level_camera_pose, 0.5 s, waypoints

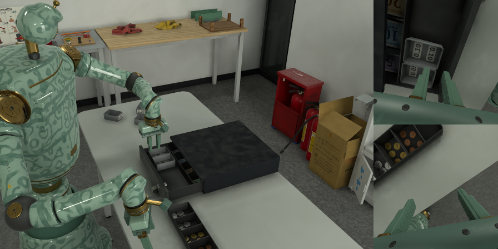R -110 827 735, 21 98 1, 5 0 -100, 80. L -137 847 1239, 0 100 0, -91 0 -42, 24. Base. Camera 1713, 0 51 86, 100 0 0
R473707434521598501505500400080 L466712560500600500409500458024 B500500500

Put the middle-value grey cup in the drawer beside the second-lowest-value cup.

L456712605499600501429500429024
